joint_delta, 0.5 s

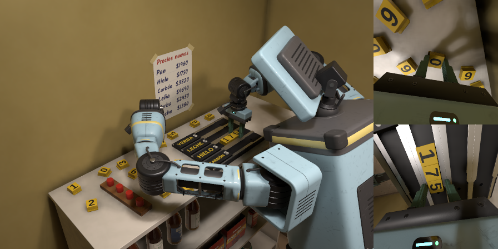R joints 135 13 -106 94 -69 78 -22, 465 -10 35, 0 0 -100, 99 13 0, 44. L joints 113 51 -81 85 -91 99 89, 554 345 21, 0 0 -100, 82 -57 0, 33. Torso joints 442. Base. Camera -335 820 766, 70 -50 -52, -59 -81 -1

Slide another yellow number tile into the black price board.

R537519461457548499721500 L512494504497507515489491 T501 B500500500
